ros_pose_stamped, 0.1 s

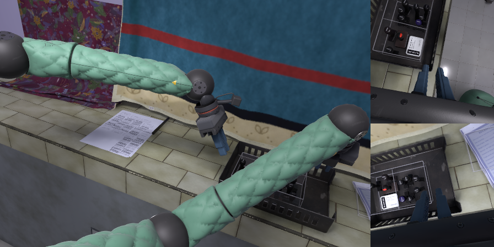R 904 -662 179, 44 0 -90, 0 -100 0, 16. L 843 -384 172, 0 -50 -87, -100 0 0, 16. Camera 95 -537 685, 81 30 -50, 40 -91 9
right_pose: {position: {x: 0.9041, y: -0.6624, z: 0.1787}, orientation: {x: 0.974, y: -0.002, z: 0.227, w: 0.000}}
right_gripper: {position: 0.0156}
left_pose: {position: {x: 0.8435, y: -0.3841, z: 0.1719}, orientation: {x: 0.682, y: -0.685, z: 0.180, w: 0.183}}
left_gripper: {position: 0.0156}

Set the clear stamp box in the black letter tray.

finished: true
